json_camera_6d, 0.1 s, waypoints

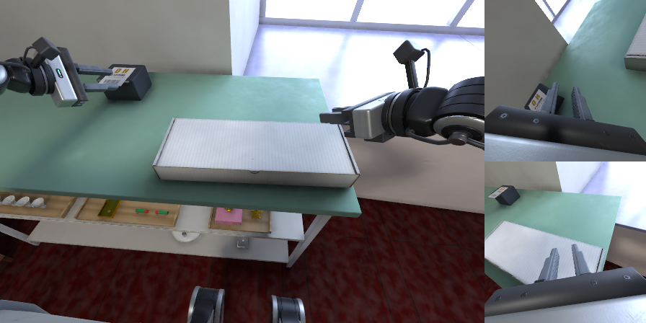R 189 -97 423, -40 -19 90, 87 -38 31, 26. L -336 -206 508, 50 -30 81, 28 94 17, 26. Base. Camera 405, 0 -64 -77
{"right": {"position": [0.189, -0.097, 0.423], "rotation": [-0.282, -0.907, -0.314, 0.873, -0.378, 0.309], "gripper": 0.026}, "left": {"position": [-0.336, -0.206, 0.508], "rotation": [0.817, -0.146, -0.558, 0.284, 0.944, 0.168], "gripper": 0.026}, "base": [0.000, 0.000, 0.000]}

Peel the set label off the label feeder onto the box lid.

{"right": {"position": [0.189, -0.097, 0.423], "rotation": [-0.293, -0.902, -0.317, 0.868, -0.390, 0.309], "gripper": 0.026}, "left": {"position": [-0.356, -0.214, 0.514], "rotation": [0.835, -0.062, -0.547, 0.221, 0.948, 0.230], "gripper": 0.026}, "base": [0.000, 0.000, -0.001]}
